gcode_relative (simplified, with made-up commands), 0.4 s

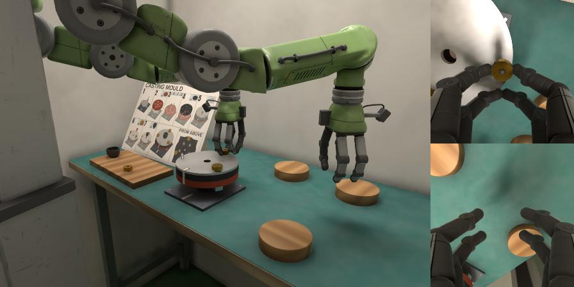R 373 -429 140, 0 0 -100, -84 -55 0, 49, tips 18 -33 147, 18 33 146, -18 33 147, -18 -32 147. L 460 -107 109, 0 0 -100, 100 -1 0, 24, tips 20 19 146, 18 -21 147, -18 -6 142, -18 7 143. Base. Camera -304 -528 406, 81 50 -30, 52 -85 -2

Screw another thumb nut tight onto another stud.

T1 G91 G1 X0.0 Y0.0 Z0.0 A0.0 B0.0 C0.0 S49.8
T2 G91 G1 X0.5 Y0.2 Z-0.3 A0.1 B0.0 C3.6 S33.0
T2 M100 (thumb) -0.5 6.8 0.4
T2 M100 (index) 0.0 -6.2 0.0
T2 M100 (middle) 0.0 -9.9 1.8
T2 M100 (ring) 0.0 9.2 1.8
